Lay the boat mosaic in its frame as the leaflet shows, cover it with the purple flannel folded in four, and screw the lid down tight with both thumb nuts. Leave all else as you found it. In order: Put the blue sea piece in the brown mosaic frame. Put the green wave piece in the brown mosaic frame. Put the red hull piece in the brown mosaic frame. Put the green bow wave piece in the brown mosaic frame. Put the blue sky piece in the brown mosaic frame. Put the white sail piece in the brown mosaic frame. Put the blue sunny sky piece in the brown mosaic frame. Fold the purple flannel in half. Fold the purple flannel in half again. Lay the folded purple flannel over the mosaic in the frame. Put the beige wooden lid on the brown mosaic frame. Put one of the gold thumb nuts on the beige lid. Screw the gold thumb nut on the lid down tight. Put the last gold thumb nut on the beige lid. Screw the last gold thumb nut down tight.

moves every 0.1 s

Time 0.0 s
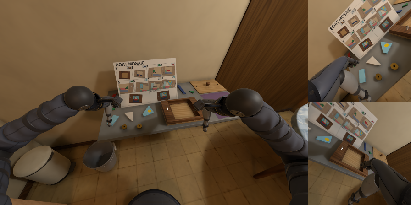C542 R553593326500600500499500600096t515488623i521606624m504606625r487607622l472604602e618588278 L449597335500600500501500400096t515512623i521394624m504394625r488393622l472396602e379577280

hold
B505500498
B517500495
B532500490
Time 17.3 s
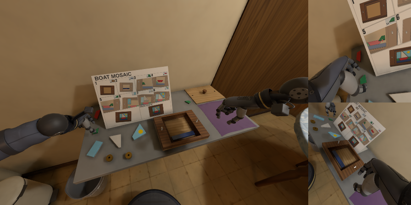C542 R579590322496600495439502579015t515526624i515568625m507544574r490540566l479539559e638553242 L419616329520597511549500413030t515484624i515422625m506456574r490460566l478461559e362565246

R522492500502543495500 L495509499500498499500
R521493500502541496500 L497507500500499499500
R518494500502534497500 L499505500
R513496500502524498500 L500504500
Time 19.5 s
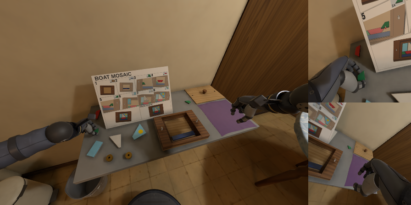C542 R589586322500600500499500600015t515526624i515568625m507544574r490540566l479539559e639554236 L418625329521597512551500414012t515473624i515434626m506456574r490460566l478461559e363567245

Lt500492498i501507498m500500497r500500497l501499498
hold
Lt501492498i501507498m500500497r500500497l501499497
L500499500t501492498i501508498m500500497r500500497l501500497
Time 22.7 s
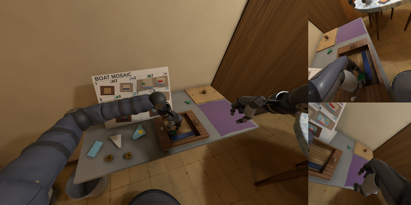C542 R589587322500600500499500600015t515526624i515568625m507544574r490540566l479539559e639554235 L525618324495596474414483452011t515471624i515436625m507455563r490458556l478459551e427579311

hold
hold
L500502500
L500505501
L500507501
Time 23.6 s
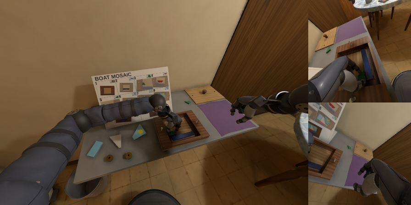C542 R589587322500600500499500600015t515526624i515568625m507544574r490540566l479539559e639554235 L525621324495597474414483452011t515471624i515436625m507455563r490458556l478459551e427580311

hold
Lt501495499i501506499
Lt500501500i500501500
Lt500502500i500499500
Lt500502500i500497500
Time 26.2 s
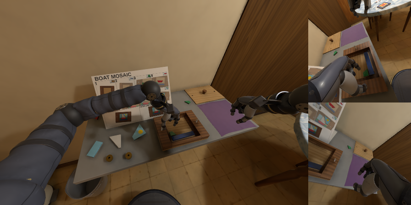C542 R589587322500600500499500600015t515526624i515568625m507544574r490540566l479539559e638554235 L516605324495597476413484454031t515485624i515421626m506456574r490460566l479461559e420572311

L444496495501505498500
L441499495501506499500
L441500495501506499500
L441501495501506499500
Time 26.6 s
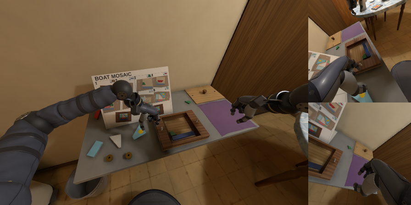C542 R589586322500600500499500600015t515526624i515568625m507544574r490540566l479539559e639554235 L491604322496598479409488461031t515485624i515421626m506456574r490460566l479461560e397573300

L440501495501506499500
L440500495501506498500
L441500495501506498500e461490456
L441500495501506499500
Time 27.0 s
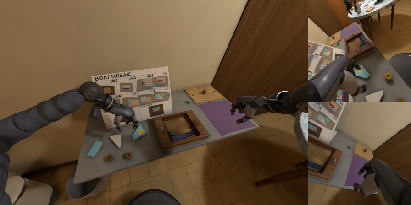C542 R589586322500600500499500600015t515526624i515568625m507544574r490540566l479539559e639554235 L468604320497598481406491468031t515485624i515421626m506456574r490460566l479461560e377570281

L441500495501506499500
L441501495501506499500
L441500495501506499500
L441500495501506500500
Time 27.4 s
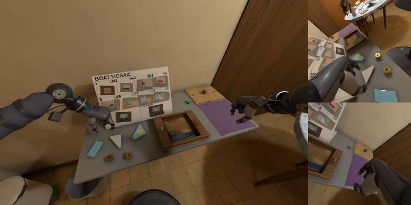C542 R589587322500600500499500600015t515526624i515568625m507544574r490540566l479539559e639554235 L442604317498599484403494476031t515485624i515421626m506456574r490460566l479461560e366565262

L441500496502506500500
L443501498502506499500
L451503506502505499500
L462505518502504499500
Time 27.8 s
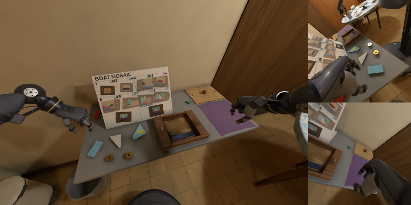C542 R589587322500600500499500600015t515526624i515568625m507544574r490540566l479539559e639554236 L414604317498599488401496485031t515485624i515421626m506456574r490460566l479461560e363560250

L474508531503502500500
L485511542504501500500e509512530
L492512549505501500500
L493511551506500500500
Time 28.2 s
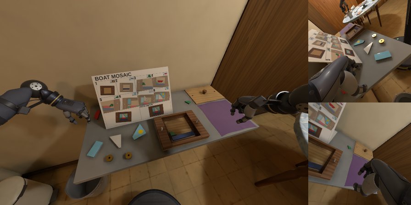C542 R589587322500600500499500600015t515526624i515568625m507544574r490540566l479539559e639554235 L406609334500600493401499487031t515485624i515421626m506456574r490460566l479461560e366565261

L495512548505500500500
L498514544504500500500
L503515538503500500500
L507515531
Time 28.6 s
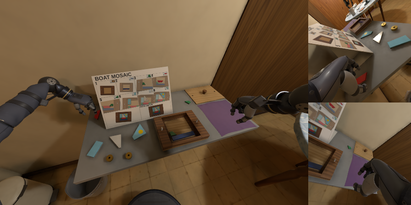C542 R589587322501600500499500600015t515526624i515568625m507544574r490540566l479539559e639554235 L405615353501600498401501487031t515485624i515421626m506456574r490460566l479461560e375571277

L508513523502500501500
L507509514
L504505507
L502502503
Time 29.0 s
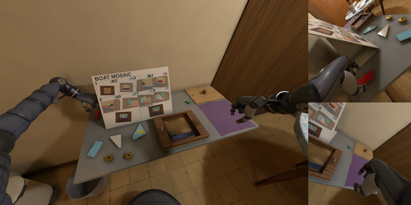C542 R589587322500600500499500600015t515526624i515568625m507544574r490540566l479539559e639554235 L407619360500600500401500488031t515485624i515421626m506456574r490460566l479461560e380573283

hold
hold
hold
L499505500t500494500i500506500
L499510500
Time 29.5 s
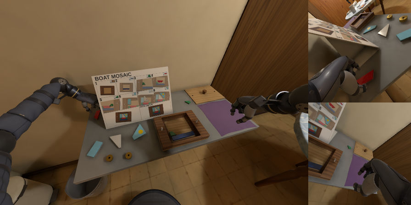C542 R589587322500600500499500600015t515526624i515568625m507544574r490540566l479539559e639554235 L407620361500600500401500487029t515484624i515422626m506456574r490460566l479461560e380574283

L499514500i500506500e501503501
L499515500t500496500i500506500e501503501
L500510500t500496500i500506500e501503501
L500504500i500506500
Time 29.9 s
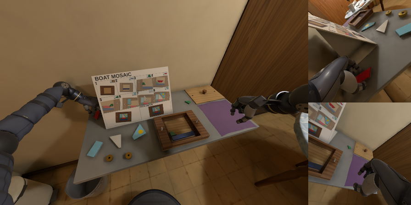C542 R589587322500600500499500600015t515526624i515568625m507544574r490540566l479539559e639554235 L407626361500600500401500487019t515477624i516430626m506456574r490460566l479461560e380575283

L500501500t500496500i500506500
Lt500496500i500506500
Lt500496500i500507500
Lt500499500i500503499
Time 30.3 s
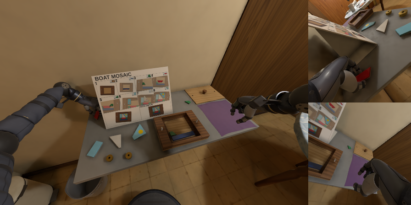C542 R589587322500600500499500600015t515526624i515568625m507544574r490540566l479539559e639554235 L407626361500600500401500487013t515474625i516436626m506456574r490460566l479461560e380575283

Lt500496499i500506498
Lt500491498i501509497m500500497r500500497l500500498
Lt501487497i502512497
Lr500500497l501500497
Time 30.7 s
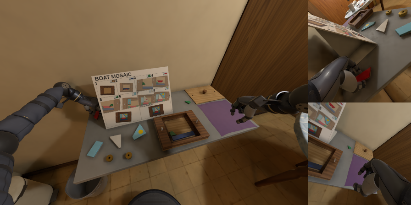C542 R589587322500600500499500600015t515526624i515568625m507544574r490540566l479539559e639554235 L407626361500600500401500487012t515474624i516438626m506456572r490460564l479460558e381575283

Lt501487497m500500497r500500497
Li501512496m500500497r500500497l501500498
L500498500m500500497r500500497l500500498
L500493500m500500497r500500497l500500498
